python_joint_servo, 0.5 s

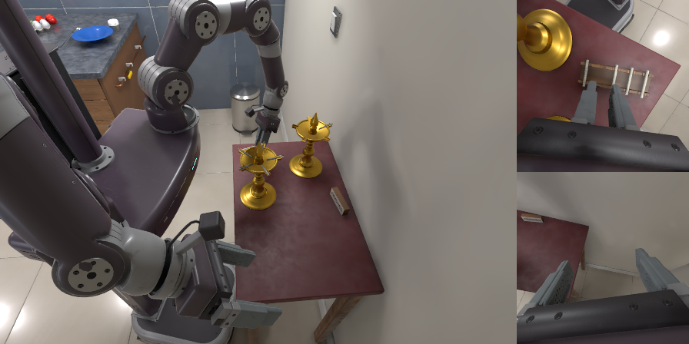R joints 30 -18 28 144 108 38 11, 365 -215 380, 74 24 -63, 51 -81 28, 94. L joints 50 40 45 78 6 38 -24, 258 408 91, -18 -32 -93, -55 82 -17, 22. Torso joints 805. Base. Camera 394 -364 795, -12 66 -74, 98 19 1
right.servo_j([0.526, -0.314, 0.491, 2.512, 1.884, 0.655, 0.197])
right.gripper.move(0.094)
left.servo_j([0.881, 0.696, 0.789, 1.367, 0.102, 0.658, -0.415])
left.gripper.move(0.022)
torso.move(0.805)
base.move(0.000, 0.000, 0.000)

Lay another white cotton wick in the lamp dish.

right.servo_j([0.526, -0.305, 0.476, 2.520, 1.888, 0.656, 0.192])
left.servo_j([0.788, 0.721, 0.886, 1.354, 0.162, 0.620, -0.393])
